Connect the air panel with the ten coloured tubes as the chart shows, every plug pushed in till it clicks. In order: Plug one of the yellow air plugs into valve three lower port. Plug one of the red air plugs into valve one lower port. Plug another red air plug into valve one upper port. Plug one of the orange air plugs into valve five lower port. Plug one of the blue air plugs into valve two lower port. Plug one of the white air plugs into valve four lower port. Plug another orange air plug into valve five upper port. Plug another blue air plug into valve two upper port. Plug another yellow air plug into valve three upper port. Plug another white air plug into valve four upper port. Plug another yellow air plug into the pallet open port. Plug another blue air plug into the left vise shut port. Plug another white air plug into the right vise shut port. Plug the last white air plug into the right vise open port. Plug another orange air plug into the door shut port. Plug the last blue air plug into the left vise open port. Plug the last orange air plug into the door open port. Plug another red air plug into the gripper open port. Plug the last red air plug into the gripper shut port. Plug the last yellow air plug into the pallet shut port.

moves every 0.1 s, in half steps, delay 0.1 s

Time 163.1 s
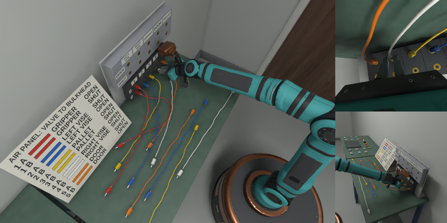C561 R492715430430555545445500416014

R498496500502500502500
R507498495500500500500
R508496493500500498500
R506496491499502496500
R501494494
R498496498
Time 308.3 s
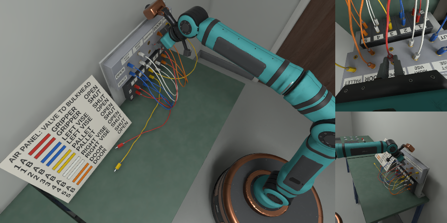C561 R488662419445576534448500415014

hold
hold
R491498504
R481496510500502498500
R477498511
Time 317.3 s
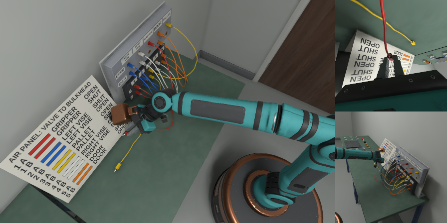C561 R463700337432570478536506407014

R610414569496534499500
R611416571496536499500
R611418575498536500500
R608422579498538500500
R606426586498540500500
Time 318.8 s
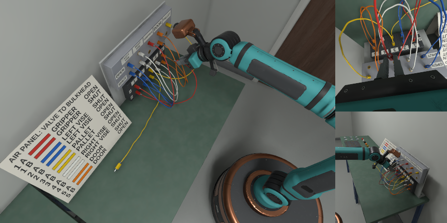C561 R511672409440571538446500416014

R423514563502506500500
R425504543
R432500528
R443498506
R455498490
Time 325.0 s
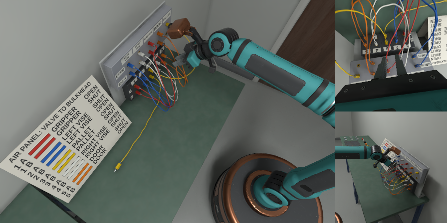C561 R512668395432570521471500404023

R499540354498434498500
R465550359498436500500
R437556368498440500500
R423560375498442500500
R413560381498444500500
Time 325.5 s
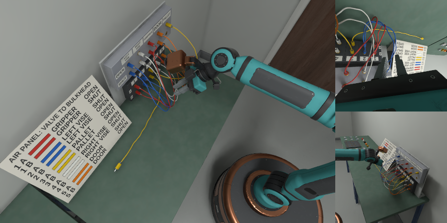C561 R504679364431571488518501402023

R408560388498446500500
R402558393498450500500
R402556397498450500500
R399556398498452500500
R399556400498452502500
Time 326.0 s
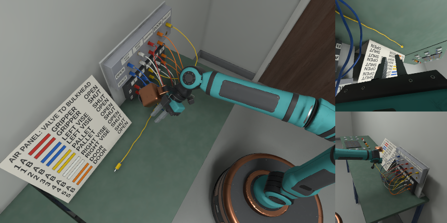C561 R482692339441572462555501417023

R398558402498454502500
R398556402498454500500
R404554406498458500500
R411552411498464500500
R425544422498472502500
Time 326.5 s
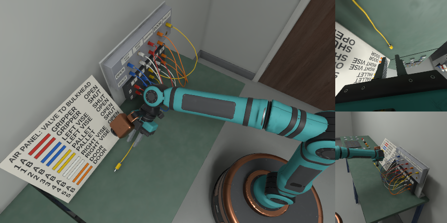C561 R460705318458572444580500440023

R438538435498478502500
R458528450
R473520465498494500500
R488508479
hold
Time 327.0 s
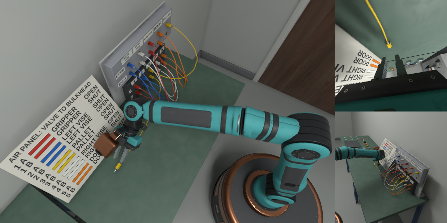C561 R450712307464571440586500448023

R500498498
hold
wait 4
R503496503
hold
hold
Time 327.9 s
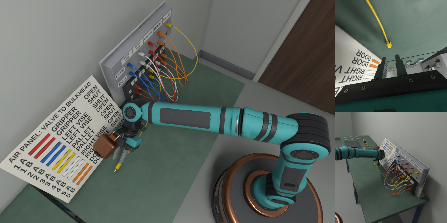C561 R450712307464571439586500448023

hold
R499516496500498500500
R494534490500496500500
R493550486
R493550486500498502500
R498542491
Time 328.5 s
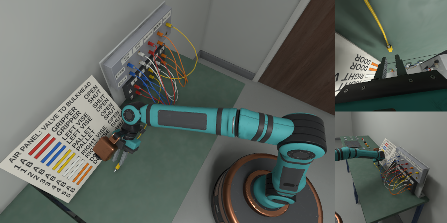C561 R448719305465571439586500450023

R501532496
R502516498
R502504498500500500477
hold
hold
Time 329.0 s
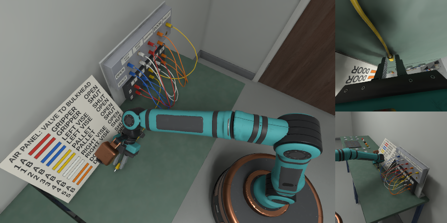C561 R448725304464570439587500450015

hold
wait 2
R511472504500502500500
R525446507500506500500
R557428519500518500500
R588428527500528500500
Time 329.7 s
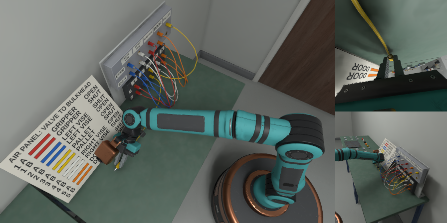C561 R450719305463571439585500448014

R617440537500538500500
R629452546502544500500
R636466552502548500500
R637474558502548500500
R636480562502548500500
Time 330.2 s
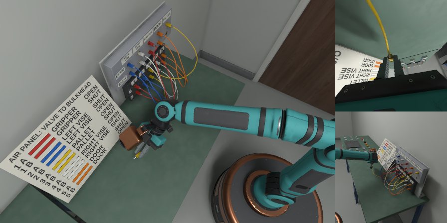C561 R477708315446570454564500423014

R634480570502550498500
R631480577502550498500
R627478585500550498500
R623476594502550498500
R617474601502550498500
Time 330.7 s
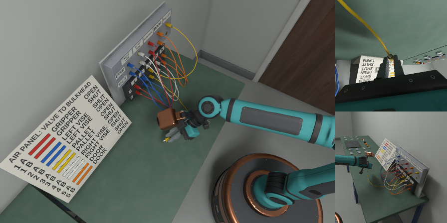C561 R507704332432570478530499405014

R609468610502548498500
R602466616502548498500
R592460624502546498500
R585456629502546498500
R573452635502544498500
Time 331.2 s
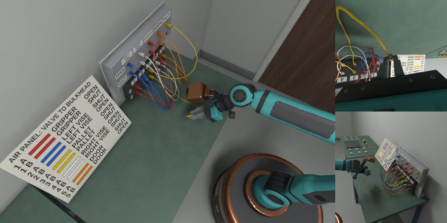C561 R531696358429570504494499400014

R562450638502542498500
R547448643502538498500
R532444646502534498500
R513444648502530500500
R495444648502526500500
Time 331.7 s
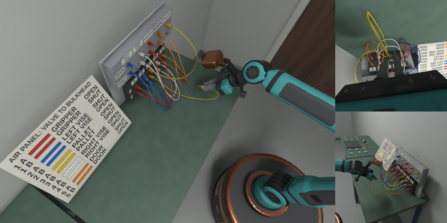C561 R542685389434571525464500407014

R473450646502522500500
R453456641502518498500
R429468630502514498500
R411478618502510500500
R401488599
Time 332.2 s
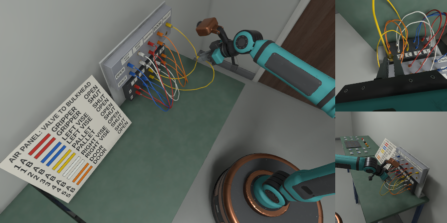C561 R533676421439571535451500413014

R401494581502504502500
R404498565
R414498555
R429498552
R448496550
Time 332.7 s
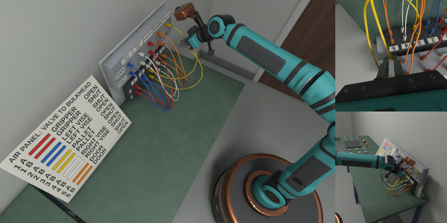C561 R512675439439571537448500414014

R475496548
R497498544
R507496534
R507498524
R506496511
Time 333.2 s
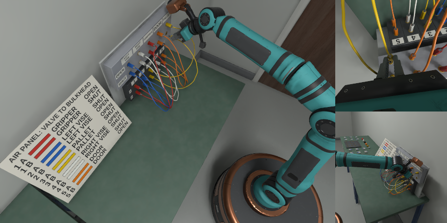C561 R507675449439570536449500414014

hold
hold
hold
R500498498
hold
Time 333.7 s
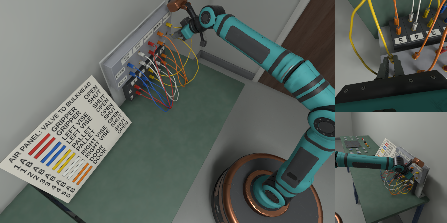C561 R508675450439570537449500414014

hold
R499498496
hold
hold
hold
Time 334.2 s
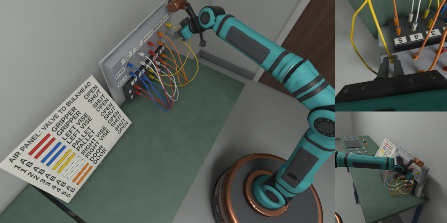C561 R508675450439570537448500414014

hold
R500496498
R491496502500500498500
R484496507500502498500
R479498510
R482498508
R487496505
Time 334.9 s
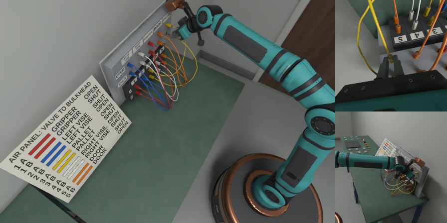C561 R505675451440571537448500415014

R491496502
hold
hold
hold
R493498503
R487498505
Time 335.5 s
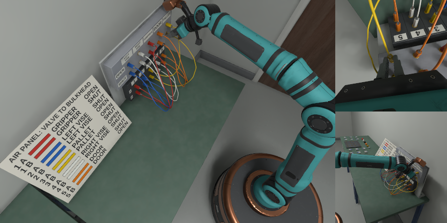C561 R504675452440571537448500415014

R484498507
R482498508
R482498508
R479498510502500502500
hold
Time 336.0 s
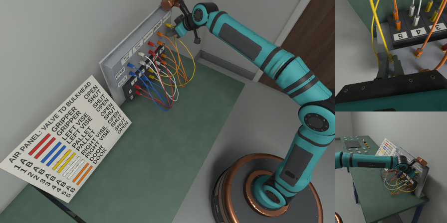C561 R502675454440571536448500415014

hold
R494498501
R498498498
R500498498
hold
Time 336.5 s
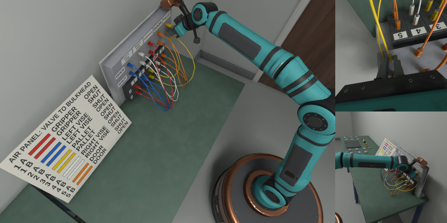C561 R502675454440571536448500415014

R498498498
hold
hold
R501496496
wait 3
R503496497500500500510
R503496497500500500509
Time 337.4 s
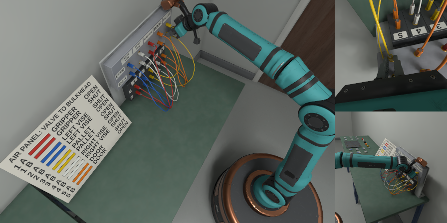C561 R502675454439571537448500415015

hold
hold
R503494495
R517486485
R533472472500500498500
R552454456499500496500
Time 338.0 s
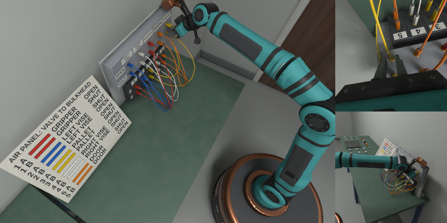C561 R503674452440571537448500415023

R561440444497500495540
R567432435495500493540
R570432431496502491540
R571434427494502490540
R569444427494500490538
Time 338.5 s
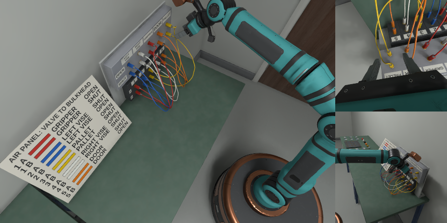C561 R518660439443574535448500415082

R563454434493500492500
R555466444495500493500
R541478460
R526486473499500496500
R513494486
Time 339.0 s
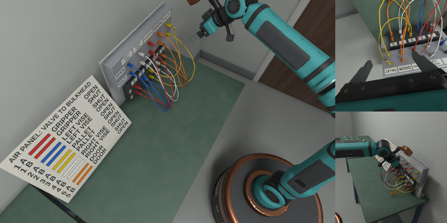C561 R530652426447578533447500415110

R506496493
hold
hold
hold
hold
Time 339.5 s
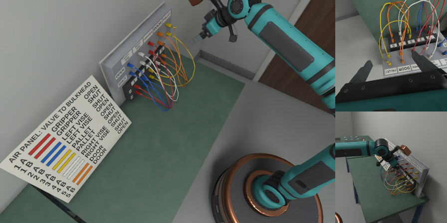C561 R531652425448579532447500415110

hold
hold
hold
hold
hold
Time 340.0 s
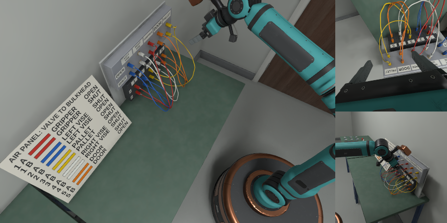C561 R531652425448579532447500415110

done
